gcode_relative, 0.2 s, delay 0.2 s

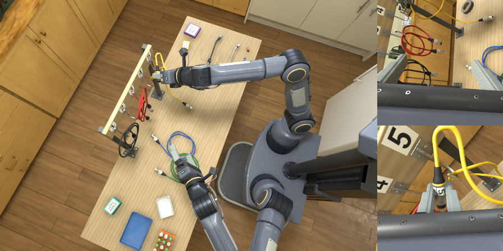R 694 -98 374, 83 -1 -55, -42 -67 -61, 17. L 487 158 335, 64 -66 -39, -53 -1 -85, 110. Base. Camera 403 282 1222, 11 -26 -96, -93 -37 -1

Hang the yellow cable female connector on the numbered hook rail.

T1 G91 G1 X2.4 Y1.4 Z-14.7 A-2.2 B-2.2 C-0.3 S0.0
